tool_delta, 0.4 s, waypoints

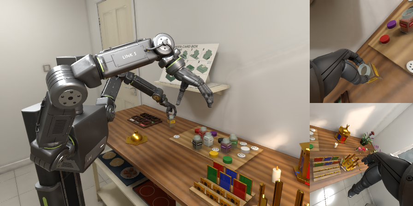R 114 192 624, 0 100 0, 97 0 -23, 81, tips 13 -10 103, 18 89 104, 3 90 105, -11 90 102, -24 88 86. L 92 513 1366, 0 100 -1, -87 0 -49, 30, tips 13 -17 104, 20 -59 105, 6 -59 105, -8 -35 48, -18 -35 43. Base. Camera 1491, -1 29 96, 100 5 0

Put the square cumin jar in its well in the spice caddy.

R500500500 L338512492500498482485t501487498i500507499m500507498r500501501l501501500 B500500500
